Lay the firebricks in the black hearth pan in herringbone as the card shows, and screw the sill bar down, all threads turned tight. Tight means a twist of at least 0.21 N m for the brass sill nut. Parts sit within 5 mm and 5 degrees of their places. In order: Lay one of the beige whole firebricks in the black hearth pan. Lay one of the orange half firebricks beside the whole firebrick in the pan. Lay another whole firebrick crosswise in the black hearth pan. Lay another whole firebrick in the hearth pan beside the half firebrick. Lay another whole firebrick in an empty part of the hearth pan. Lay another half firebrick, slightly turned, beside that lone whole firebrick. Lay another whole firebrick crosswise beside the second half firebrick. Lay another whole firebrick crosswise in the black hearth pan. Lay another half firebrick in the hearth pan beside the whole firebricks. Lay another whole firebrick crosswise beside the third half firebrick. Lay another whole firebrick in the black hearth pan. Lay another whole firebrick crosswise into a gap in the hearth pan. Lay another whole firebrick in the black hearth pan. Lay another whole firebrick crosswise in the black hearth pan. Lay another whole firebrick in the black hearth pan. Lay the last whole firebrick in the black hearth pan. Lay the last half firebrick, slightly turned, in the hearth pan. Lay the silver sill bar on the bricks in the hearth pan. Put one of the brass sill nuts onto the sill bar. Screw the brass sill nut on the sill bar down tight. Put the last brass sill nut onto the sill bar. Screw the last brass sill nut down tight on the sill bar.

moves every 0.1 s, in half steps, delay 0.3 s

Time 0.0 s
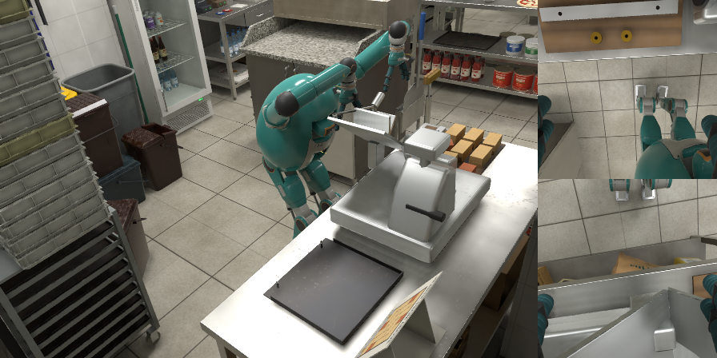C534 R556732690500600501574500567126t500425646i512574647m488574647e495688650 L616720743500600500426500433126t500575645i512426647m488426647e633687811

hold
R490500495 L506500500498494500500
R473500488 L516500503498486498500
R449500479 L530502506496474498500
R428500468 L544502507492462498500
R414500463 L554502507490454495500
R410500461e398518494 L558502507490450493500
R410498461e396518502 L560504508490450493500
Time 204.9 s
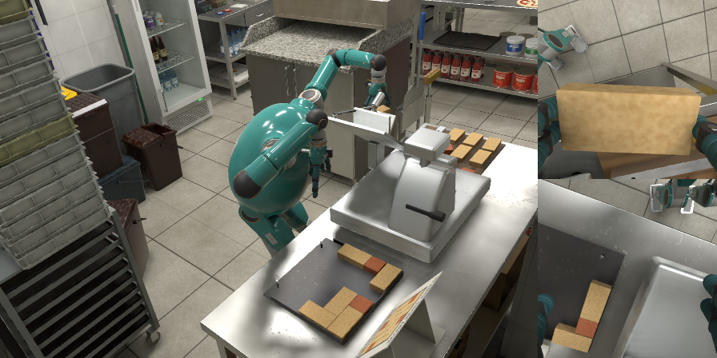C534 R519732584500600500530500596126t500425646i512574647m488574647e463709553 L593755750500600500585500553105t500561646i512439647m488439647e548708810

B499499500
B498497499
Lt500471500i500525501 B497493500
B495489500
B493486500
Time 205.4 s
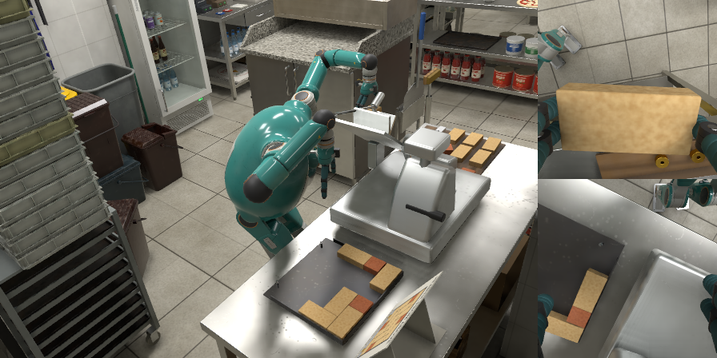C534 R523732583499600500525500597126t500425646i512574647m488574647e466709549 L588755752500600500582500557105t500561646i512439647m488439647e542708810

B492484500
B492482500
B491480500
B489477500
B488475500
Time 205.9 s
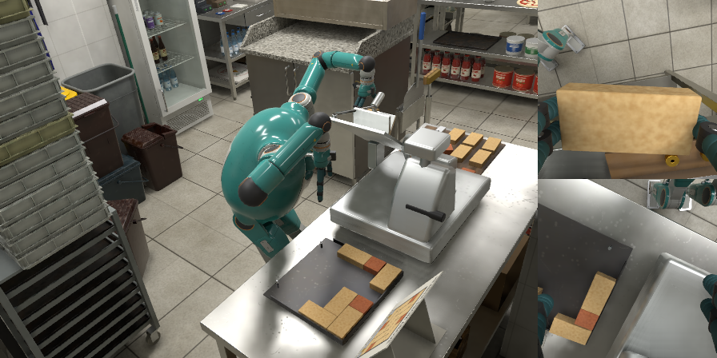C534 R518732577500600500525500597126t500425646i512574647m488574647e461709543 L583755746500600500582500557105t500562646i512440647m488440647e537708803

B487473500
B486471500
B485469500
B484467500
B483466500
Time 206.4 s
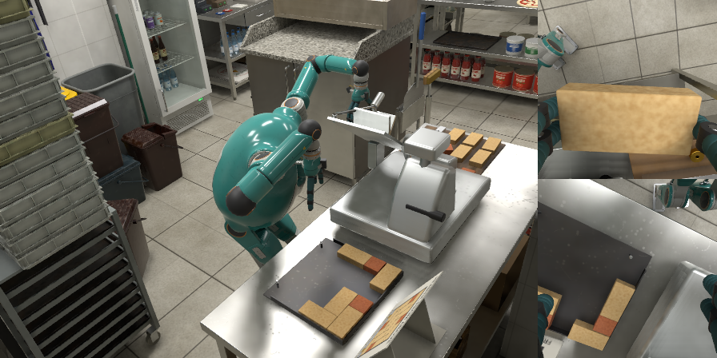C534 R508732565500600500525500597126t500425646i512574647m488574647e451709530 L574755735500600500582500557105t500562646i512440647m488440647e527708791

B483464500
B483463500
B482463500
B482462500
B482461500
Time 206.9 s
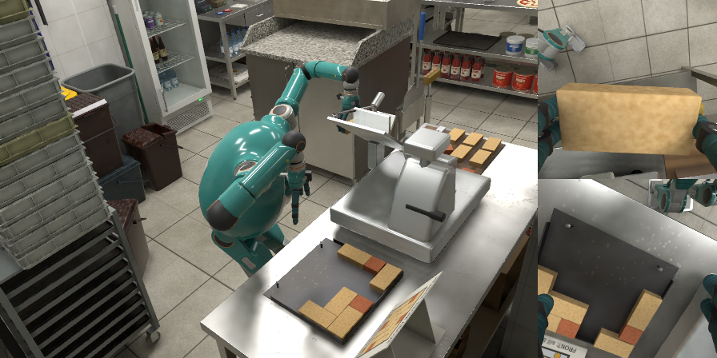C534 R495732549500600500525500597126t500425646i512574647m488574647e437709514 L560755718500600500582500557105t500562646i512440647m488440647e513708774

B481461500
B481461500
B481461500
B482462499
B482462499
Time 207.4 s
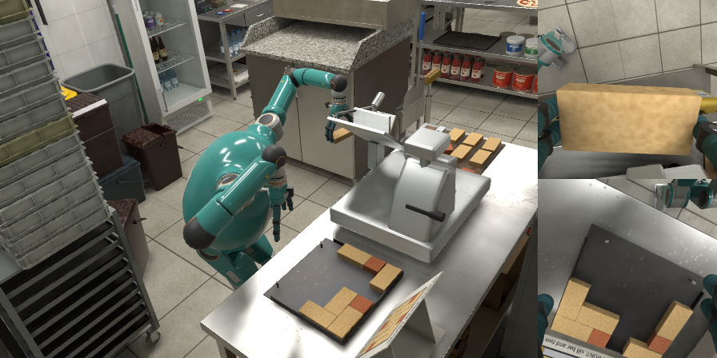C534 R480732531500600500525500597126t500425646i512574647m488574647e422709496 L545755700500600500582500557105t500562646i512440647m488440647e498708756

B482462500
B483463500
B483465500
B484466500
B485468500
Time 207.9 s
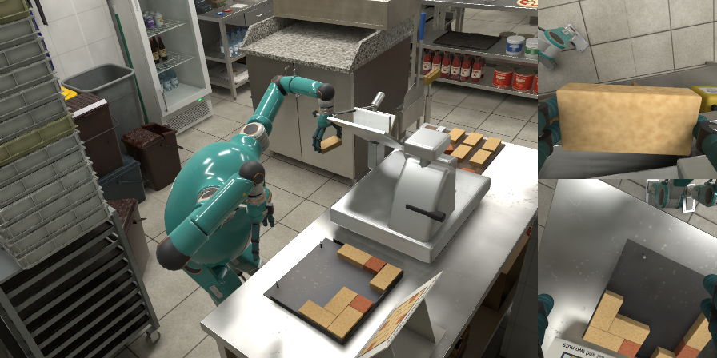C534 R465732513500600500525500597126t500425646i512574647m488574647e407709478 L531755682500600500582500557105t500562646i512440647m488440647e483708738

B485470500
B486471500
B487473500
B488475500
B489477500
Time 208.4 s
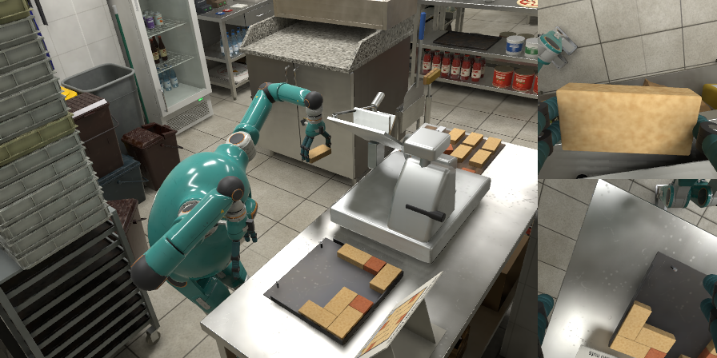C534 R452732497500600500525500597126t500425646i512574647m488574647e394709463 L518755666500600500582500557105t500562646i512440647m488440647e471708723

B491480500
B492483500
B493485500
B494487500
B495490500
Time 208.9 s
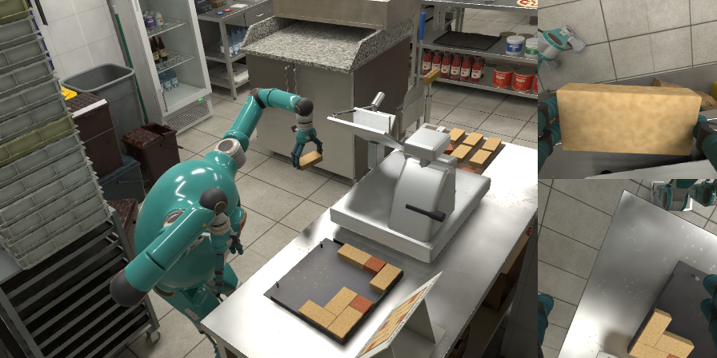C534 R443732486500600500525500597126t500425646i512574647m488574647e386709453 L509755655500600500582500557105t500562646i512440647m488440647e462708713

Lt500472500m500524501 B496494500
B498497500
hold
hold
Lt500473501i500523502m500522501
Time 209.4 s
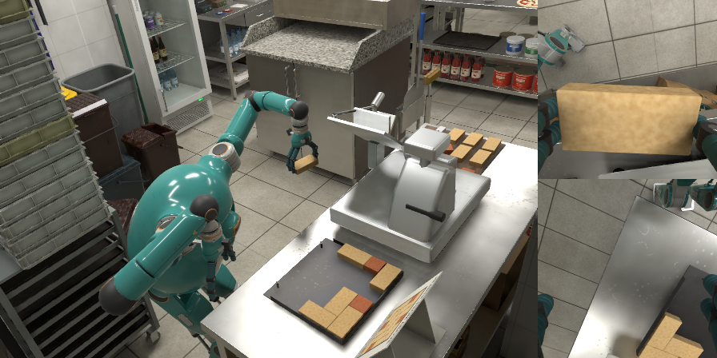C534 R439732482500600501525500597126t500425646i512574647m488574647e382709449 L505755651500600500582500557105t500562646i512440647m488440647e459708709

hold
hold
L501496480500506500500
L503494456500512500500
L504490426500520500500
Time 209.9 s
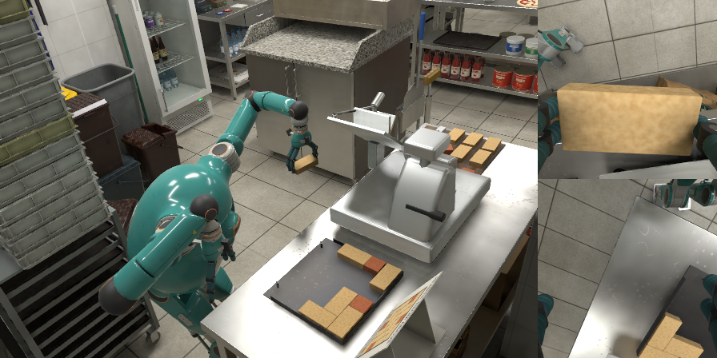C534 R439732482500600500525500597126t500425646i512574647m488574647e382709449 L505755651500600500582500557105t500562646i512440647m488440647e459708709

L508488402500528500500
L513490389500532500500
L515494383500534500500e591488421
L517498383498536500500e584488411
L521500383498536500500e576492406
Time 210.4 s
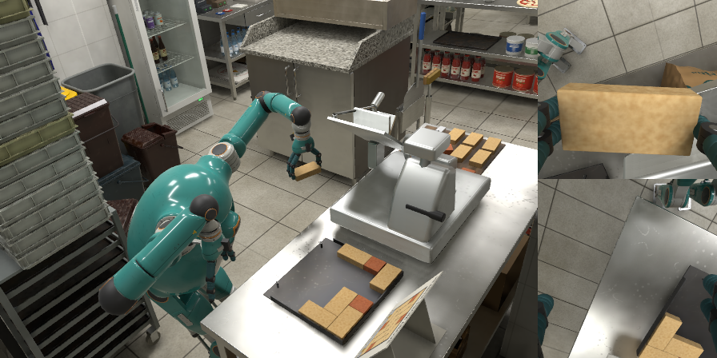C534 R439732482500600500525500597126t500425646i512574647m488574647e383709449 L507753630500600501592500539105t500562646i512440647m488440647e477706697

L525506383500536500500
L525510385500536500500
L527516387498536500500
L531520388498538498500
L533526390498538498500
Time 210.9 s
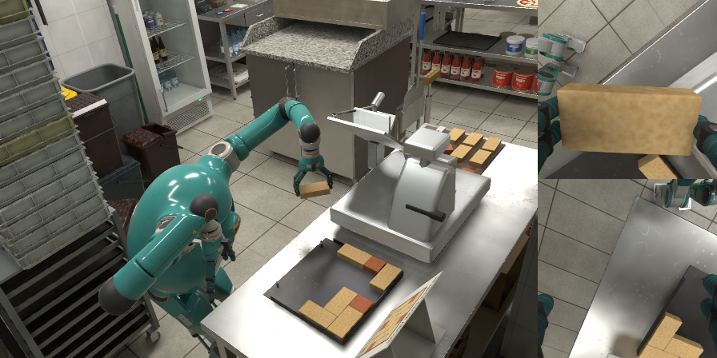C534 R439732482500600500525500597126t500425646i512574647m488574647e382709449 L513754597499600501600501505105t500562646i512440647m488440647e498705670

L535532392498538500500e524518395
L538538394500538500500e516522393
L540540398500538498500e508524394
L542546400498538498500
L544550404498538498500
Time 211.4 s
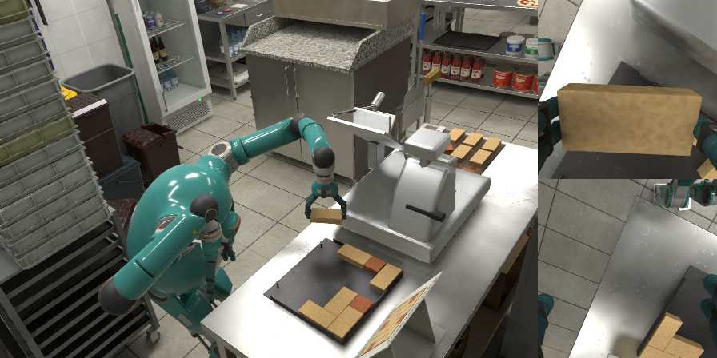C534 R439732482500600500525500597126t500425646i512574647m488574647e383709449 L522763567499600501595501469105t500562646i512440647m488440647e507711639

L543554412498536498500
L543552420498534498500
L534540440498526498500
L524528461498516498500
L515512483498508498500
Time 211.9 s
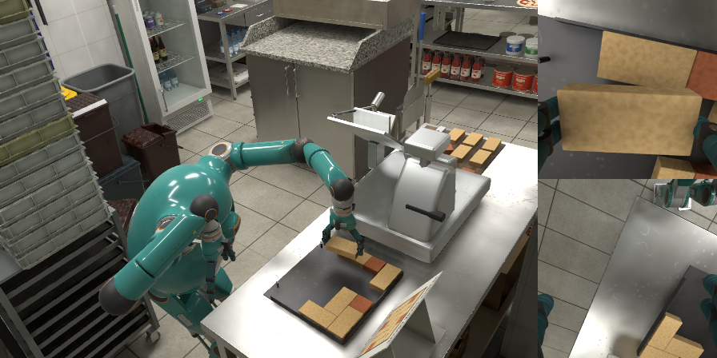C534 R439732482500600500525500597126t500425646i512574647m488574647e383709448 L533777541499600501578501438105t500562646i512440647m488440647e504721610

hold
L502498502
hold
L500500500
L500512498
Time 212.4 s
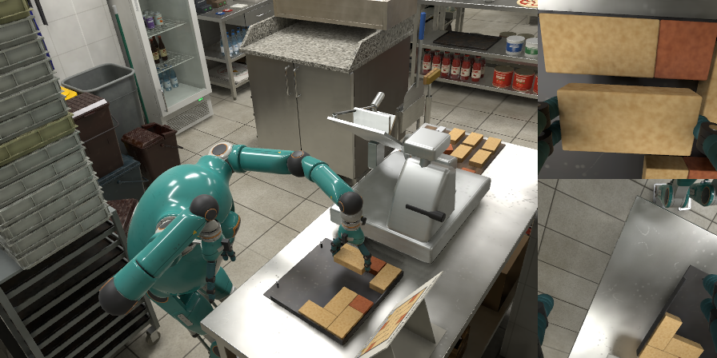C534 R439732482500600500525500597126t500425646i512574647m488574647e383709449 L536781536500600500573500432105t500562646i512440647m488440647e502723602

L500528498
L500536500
L502536502
L504528504500502500500
L506520506t500479501i500517501m500517501
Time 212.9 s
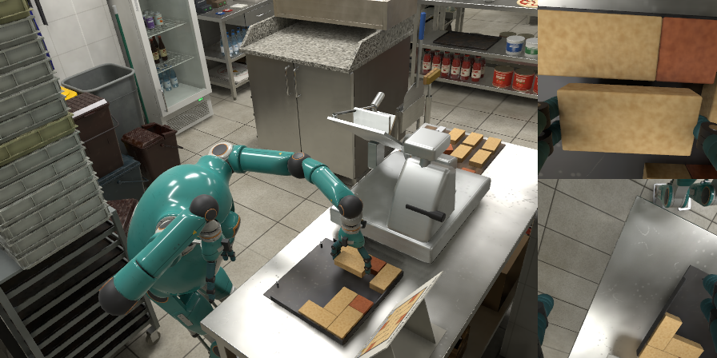C534 R439732482500600500525500597126t500425646i512574647m488574647e383709449 L536786535500600500573500432105t500562646i512440647m488440647e502726602

Lt500493501i500506501m500506501
Lt500501500i500499500m500499500
Lt500502500i500498500m500498500
L502500502t500503500i500497500m500497500
L502500502
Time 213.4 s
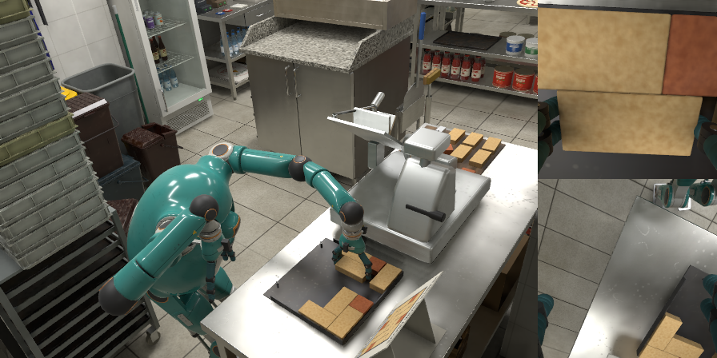C534 R439732482500600500525500597126t500425646i512574647m488574647e383709449 L537791536500600500573500431107t500563646i512439647m488439647e502729602

Lm500498500
Lt500501500
hold
L500492500492500492500i500499500
L498486502487500485500t500499500
L502486500487500485500
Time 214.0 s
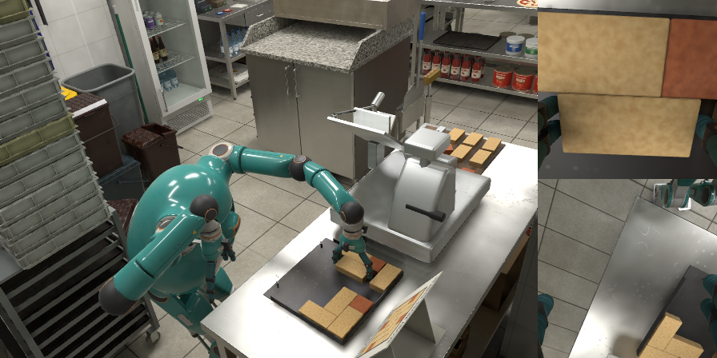C534 R439732482500600500525500597126t500425646i512574647m488574647e383709449 L537791536500600500573500431114t500567645i512436647m488436647e502729603

L506490492489500489500
L513494485
L519498483
L517500483
L515500487
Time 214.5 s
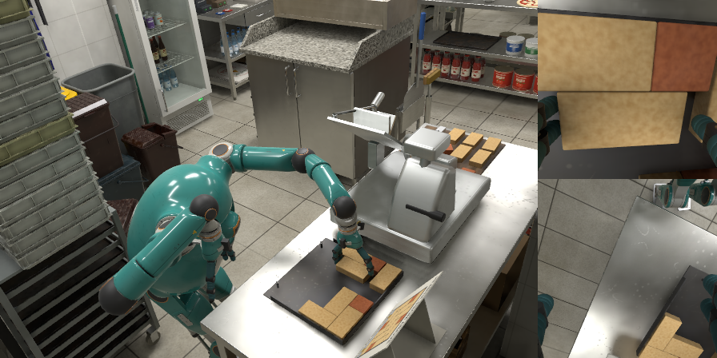C534 R439732482500600500525500597126t500425646i512574647m488574647e383709449 L539788535511599490572485432114t500566645i512435647m488435647e505727610

L508498492
hold
hold
L500500500
L500496500t500501500m500500499
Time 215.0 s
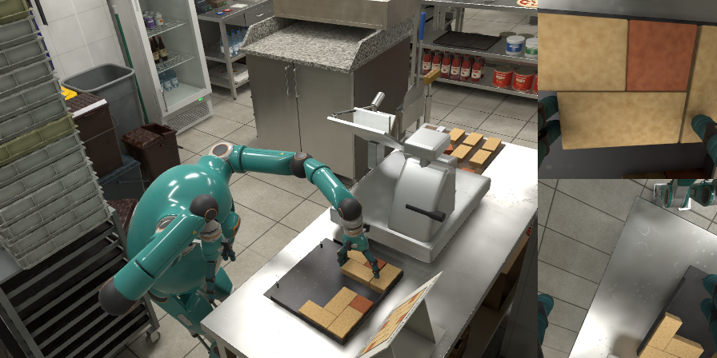C534 R439732482500600500525500597126t500425646i512574647m488574647e383709449 L542788532510599490572486432114t500566645i512435647m488435647e503727605

L496480508
L487462519500498500500t500496500i500503500m500504500
L475454551500494502500t500487500i500511499m500512500
L463452582500492504500t500488500m500513500
L456452604500490504500t500491500i500511500m500513500
L451456611502488506500t500495500i500512500m500513500
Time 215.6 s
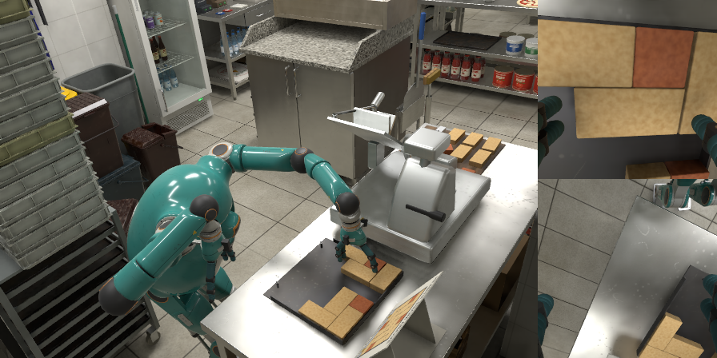C534 R439732482500600501525500597126t500425646i512574647m488574647e383709449 L539781537511599490573485433107t500562646i512438647m488439646e506723613

L451462615502488506500t500496500i500513500m500513500
L451466617502488506500t500495500i500512500m500506500
L451468619502488506500t500493500i500505500m500505500
L451472619502488508500t500491500i500504500e469474618
L451478619502488508500t500495500i500501500m500501500e459480614
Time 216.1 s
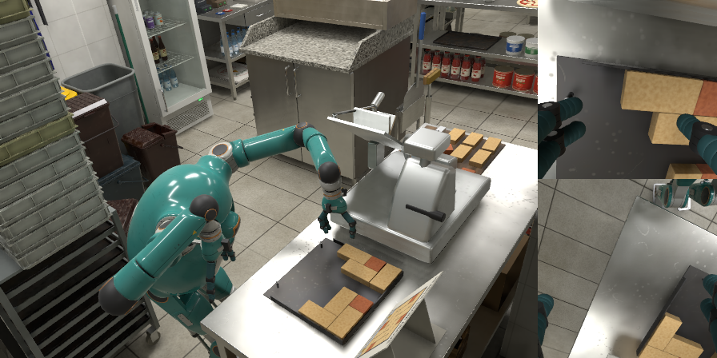C534 R439732482500600501525500597126t500425646i512574647m488574647e382709449 L526769567509599491580488442077t500551646i512457646m488458646e508715646

L451480619502488508500t500496500i500507500m500506500e449484615
L451486621502490508500t500498500i500501500m500501500
L451486621500490506500t500494500i500504500m500504500
L451490621500488506500t500485498i500509499m500509499
L450494623502488506500t500498500i500498500m500499500
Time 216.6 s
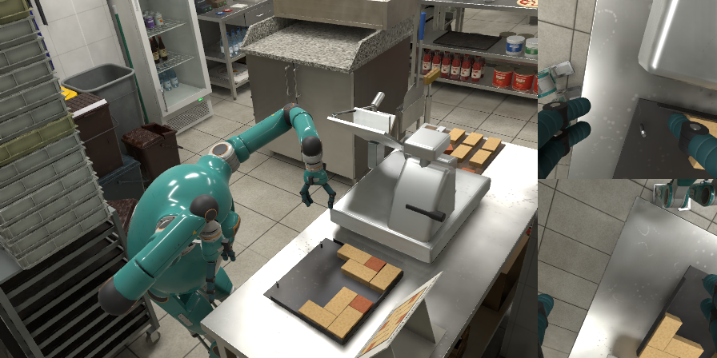C534 R439732482500600501525500597126t500425646i512574647m488574647e382709449 L512763600504600492587492451065t500544646i512462647m488462646e495710679

L452496623502490506500
L453500621500490506500
L453504621500488506500i500497500
L453508621500488506500
L455510617500490506500e360502536
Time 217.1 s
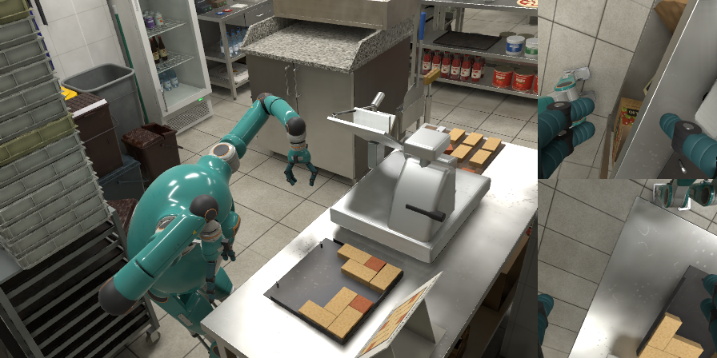C534 R439732482500600501525500597126t500425646i512574647m488574647e382709449 L499761634501600491592495461061t500539646i512461647m488462646e465709706

L457510612500490506500e372508522
L467510586
L476508559502496502500
L490504529502496502500
L497500510
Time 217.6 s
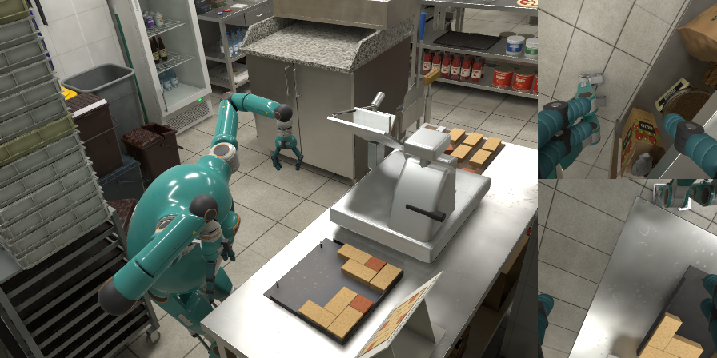C534 R439732482500600500525500597126t500425646i512574647m488574647e382709449 L487764664498599490595499469062t500540646i512461647m488461646e429709715

hold
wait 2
B500501500
B501503499
B502505498
B502508497
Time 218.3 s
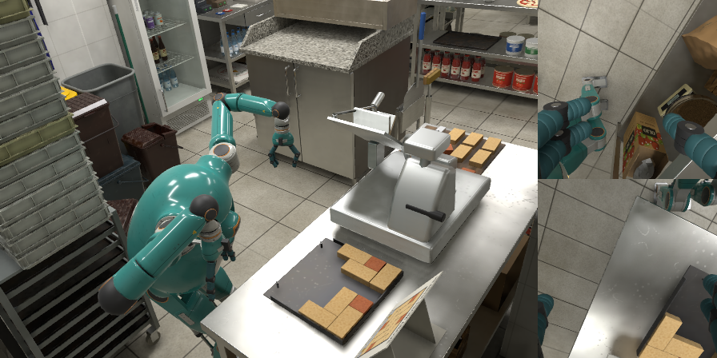C534 R439732482500600500525500597126t500425646i512574647m488574647e382709449 L486764668497599490596500471062t500540646i512461647m488461646e425709715

B502510496
B503511495
B503513495
B504515494
B504518493
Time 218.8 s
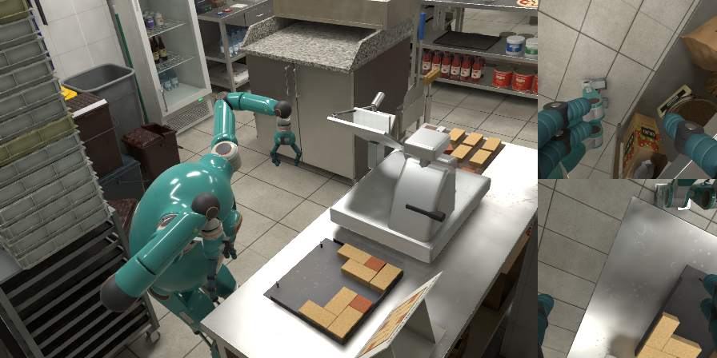C534 R440732485500600500526500597126t500425646i512574647m488574647e383709453 L488764670497599490595500470062t500540646i512461647m488461646e429709719

B505520493
B505521492
B506522491
B506524490
B507526490
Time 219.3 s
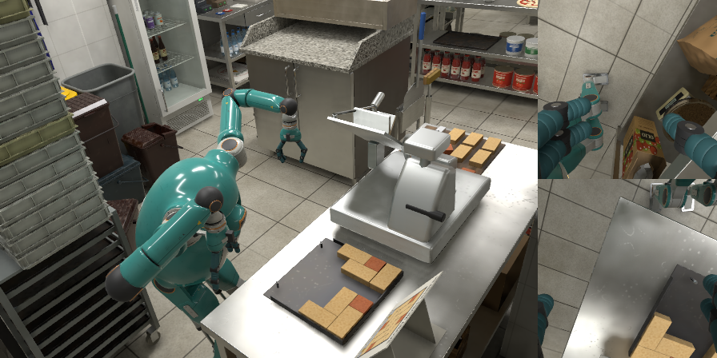C534 R442732493500600500528500596126t500425646i512574647m488574647e384709462 L495764677497599490595500467062t500540646i512461647m488461646e437709727

B507528489
B507530489
B508531488
B508532487
B508533487
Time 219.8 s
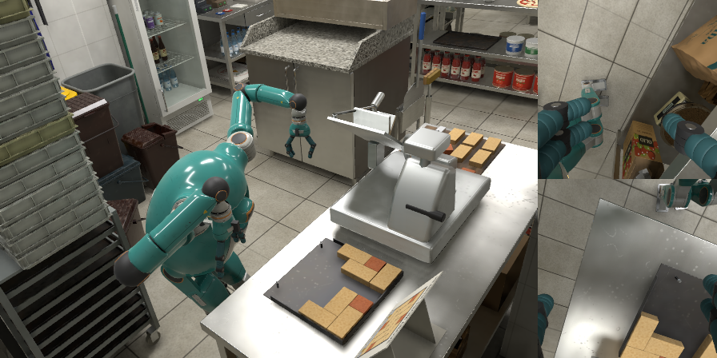C534 R445732504500600500532500595126t500425646i512574647m488574647e387709476 L506764685497599491593500464062t500540646i512461647m488461646e450709738

B509534487
B509535486
B509536486
B510537486
B510538485
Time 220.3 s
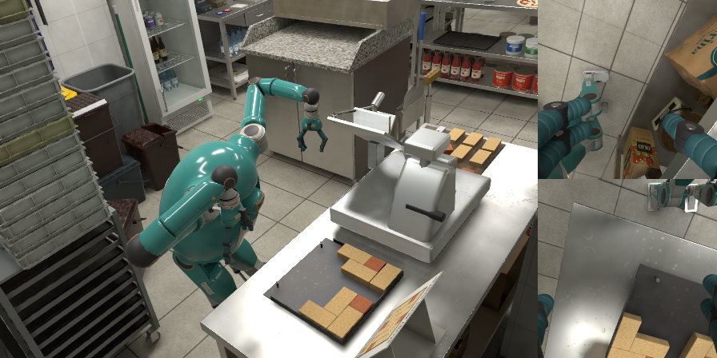C534 R450732518500600500537500593126t500425646i512574647m488574647e390709494 L520764696496599491591500459062t500540646i512461647m488461646e467709752

B510538485
B510539485
B510539485
B510539484
B510540484
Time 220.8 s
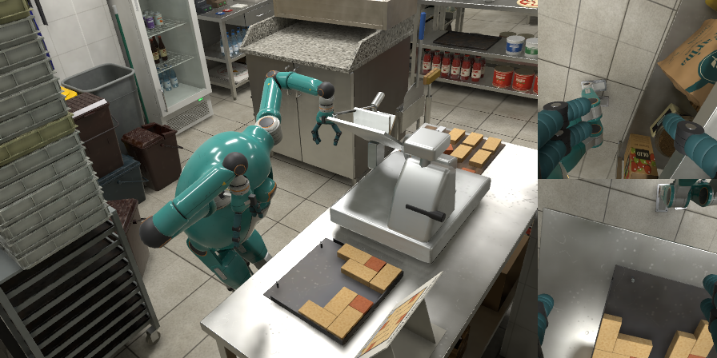C534 R457732533500600500542500591126t500425646i512574647m488574647e396709513 L537764708496599491589500454062t500540646i512461647m488461646e488709767

B510540484
B510540485
B511540485
B511539485
B510538485
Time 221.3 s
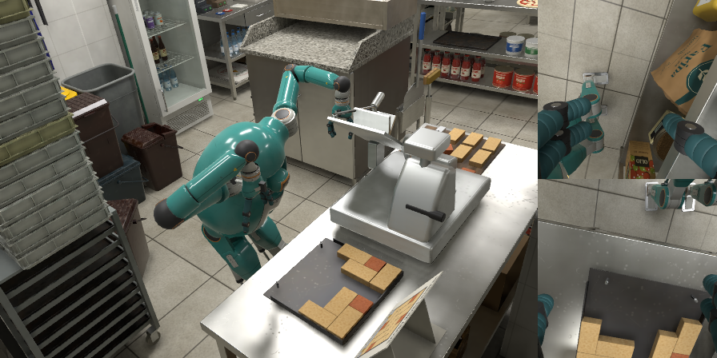C534 R465732550500600500547500588126t500425646i512574647m488574647e403709533 L555764719495599491586500449062t500540646i512461647m488461646e510709781

B510538485
B510538485
B509537485
B509536486
B509536486
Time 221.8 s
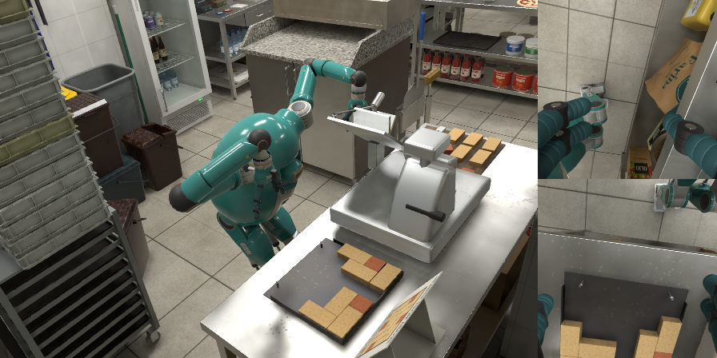C534 R473732565500600500552500585126t500425646i512574647m488574647e411709552 L573764729495599492583500444062t500540646i512461647m488461646e532709793

B509535487
B508533487
B508531487
B508530488
L500500498 B508529489
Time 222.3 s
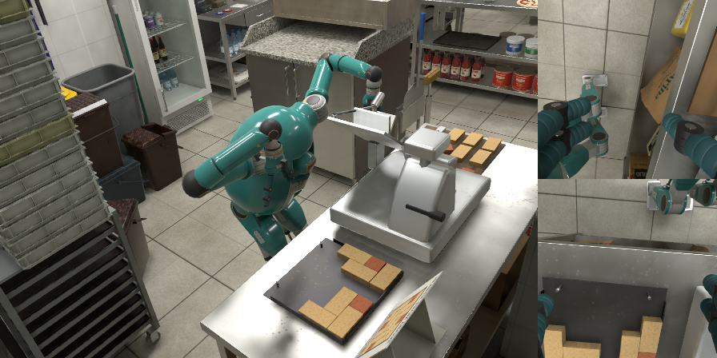C534 R483732579500600500557500582126t500425646i512574647m488574647e419709569 L591764737494599492580500439062t500540646i512461647m488461646e552709803

B507528489
B506527490
B506525490
B506523491
B505521492
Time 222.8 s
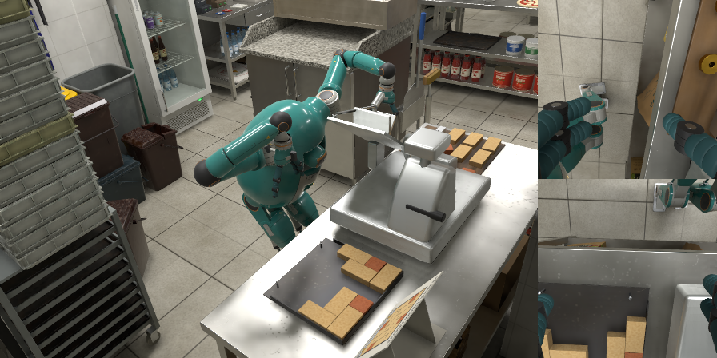C534 R490732589500600501561500580126t500425646i512574647m488574647e426709582 L606764742494599492577500436062t500540646i512461647m488461646e570709810

B505519493
B505517493
B504516494
B503514495
B503511495
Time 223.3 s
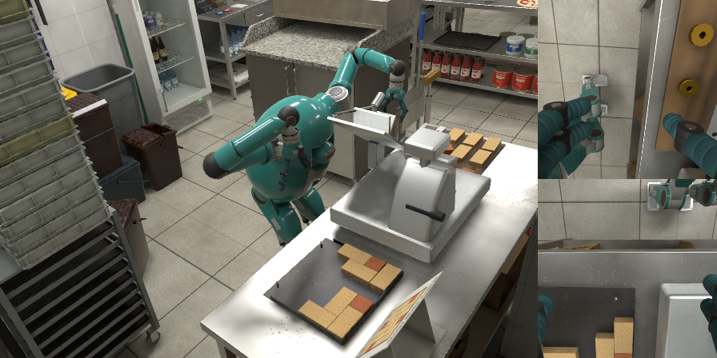C534 R496732597500600500563500578126t500425646i512574647m488574647e431709591 L617764746493599492575500434062t500540646i512461647m488461646e582709815

B502509496
B502507497
B501505498
B501503499
hold
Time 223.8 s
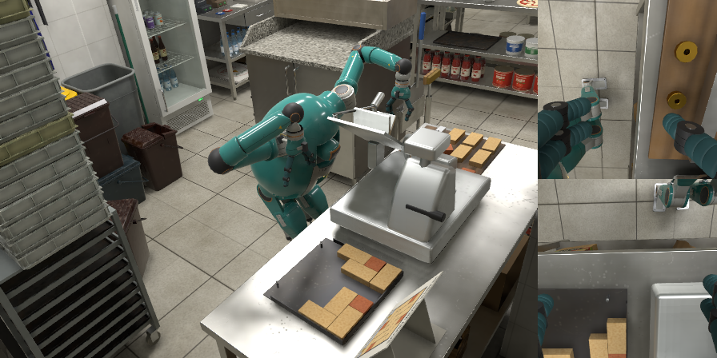C534 R499732601500600501564500576126t500425646i512574647m488574647e434709596 L623764748493599492573500432062t500540646i512461647m488461646e589709817

hold
hold
hold
hold
L511502483
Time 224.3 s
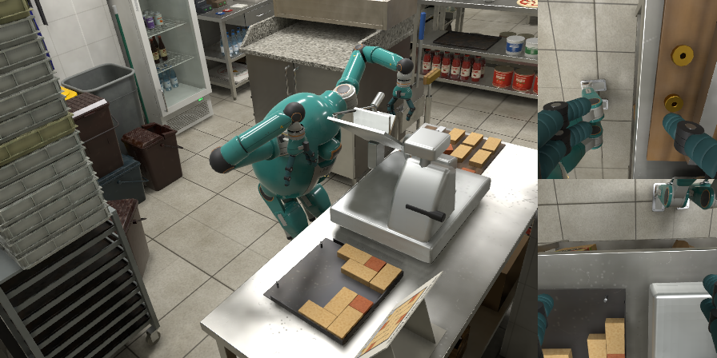C534 R500732602500600501565500576126t500425646i512574647m488574647e435709597 L624764748493599492573500432062t500540646i512461647m488461646e590709817

L524504459500502500500
L540506434500504500500
L551508413500504500500
L558510399
L558512395
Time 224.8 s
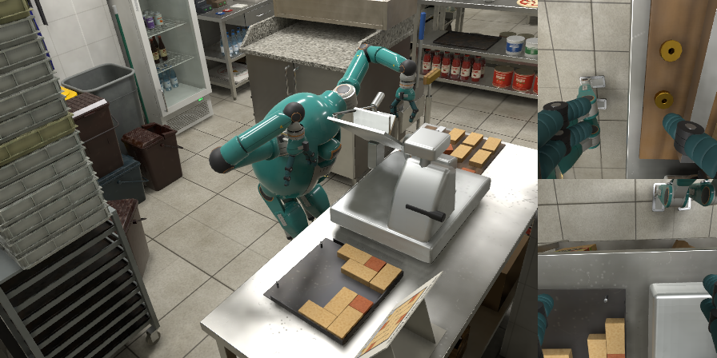C534 R500732602500600500565500576126t500425646i512574647m488574647e435709597 L629765740493599493572500431062t500540646i512461647m488461646e600708812

L559512393
L559512393500498498500
L559514393e566516398
L559512393e555510393
L561510393
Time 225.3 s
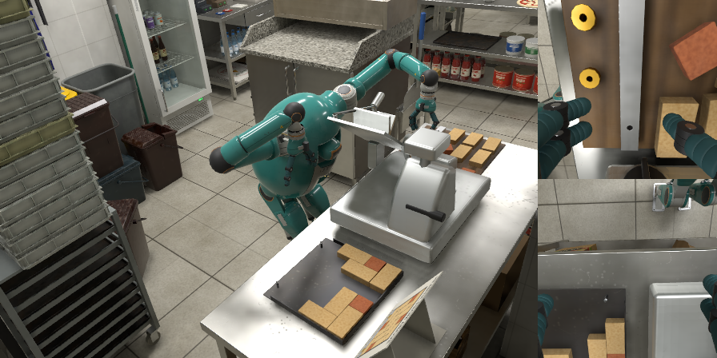C534 R500732602500600500565500576126t500425646i512574647m488574647e435709597 L645768712493600493572501430062t500540646i512461647m488461646e626712787

L559512393498498500500
L558516395
L558514395
L556512397
L554512405
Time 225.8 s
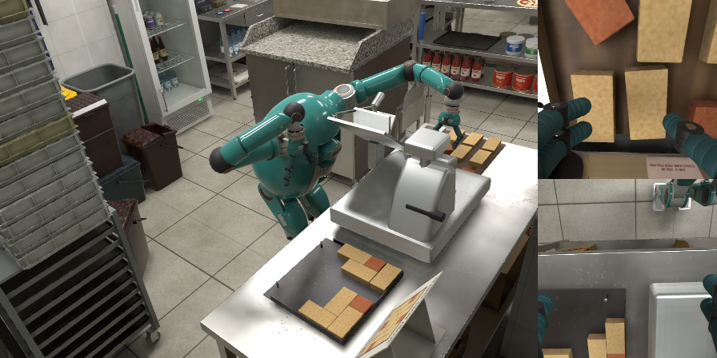C534 R500732602500600500565500576126t500425646i512574647m488574647e435709597 L661772682492599493573501431062t500540646i512461647m488461646e638717756

L542510428500498496500
L529506452
L515500477
hold
hold
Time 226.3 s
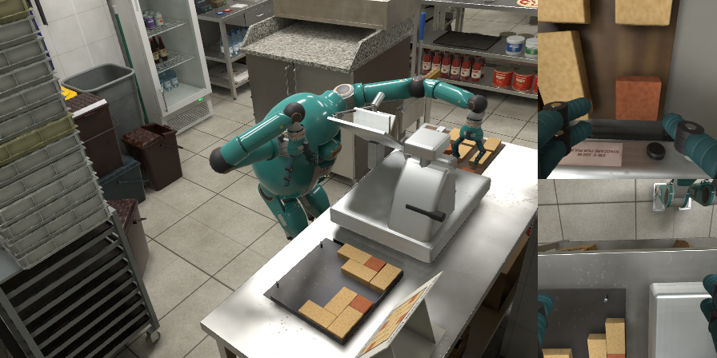C534 R500732602500600500565500576126t500425646i512574647m488574647e435709596 L673775659493600494573501432062t500540646i512461647m488461646e637721726

L502500502498500500500
hold
L500502500
L496516498
L494534496500498500500
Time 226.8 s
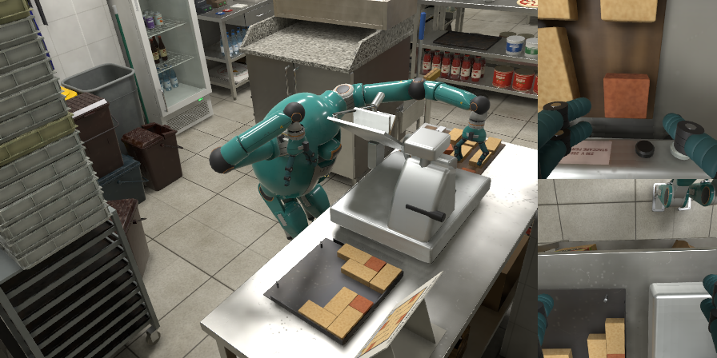C534 R500732602500600501565500576126t500425646i512574647m488574647e435709597 L674775659493600493573500432062t500540646i512461647m488461646e637721726

L494550494
L494558494500498500500
L496552498500498500500
L500540500
L500524500
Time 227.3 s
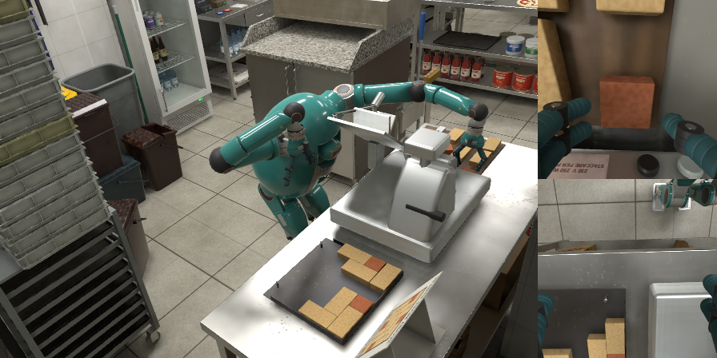C534 R500732602500600501565500576126t500425646i512574647m488574647e435709597 L673785658493600493574500433062t500540646i512461647m488461646e638726726

L500510500t500496500i500504500m500504500
L500504500t500495500i500505500m500505500
Lt500495500i500509500
L500502500t500495500i500505500m500505500
Lt500495500i500499500m500505500
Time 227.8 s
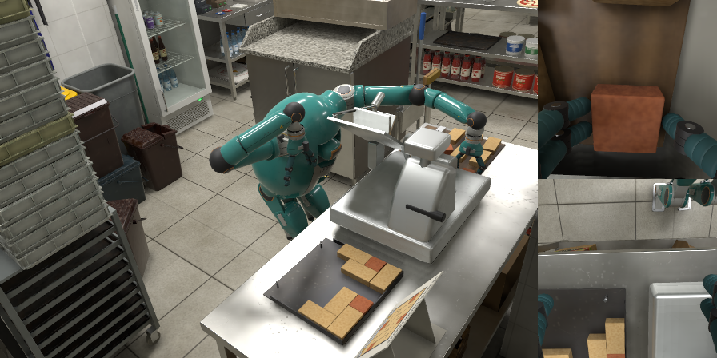C534 R500732602500600501565500576126t500425646i512574647m488574647e435709597 L672791657493599492574500433058t500538646i512463647m488463646e638729726

Lt500500499i500499500m500501500
Lt500490498i500509499m500507499
Lt500480495i500517497m500515497
L500496500t500471491i500523494m500522495
L500478500
L498454504t500472491i500523494m500522495
L489440521t500473491i500522494e504460530
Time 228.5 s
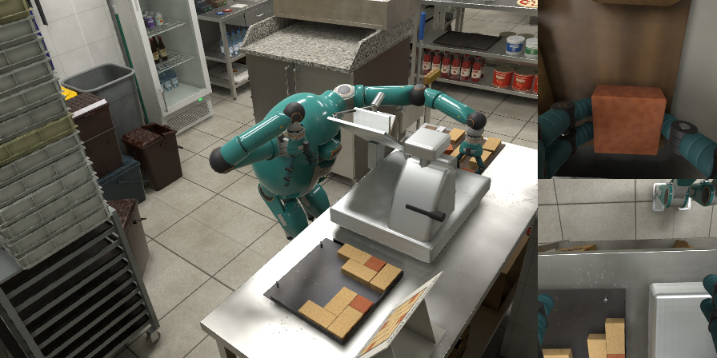C534 R500732602500600501565500576126t500425646i512574647m488574647e435709597 L672791658493599493574500433050t500533645i512467647m488467646e638729726

L479436545m500521495
L465442574i500521495
L452452597
L445460609t500474492
L445466613
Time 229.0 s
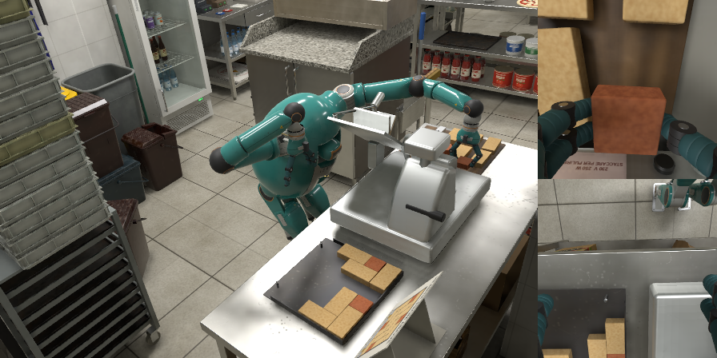C534 R500732602500600501565500576126t500425646i512574647m488574647e435709597 L668777667494600492574499433049t500533645i512467646m488467646e639720739

L445470613
L443474615
L443478615
L443482617
L443486617
